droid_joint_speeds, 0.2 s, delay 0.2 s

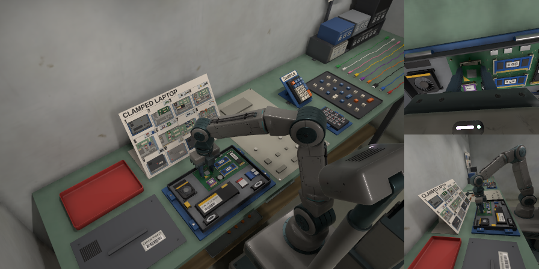R joints 4 16 39 104 -7 68 38, 434 218 41, -10 1 -100, -1 -100 -1, 36. Torso joints 296. Base. Camera -131 597 986, 58 -37 -73, -56 -83 -2

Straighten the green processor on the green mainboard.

[0.03, -0.07, 0.01, 0.07, -0.03, -0.13, -0.11, 0.99, 0.000, 0.000, 0.000, 0.00]
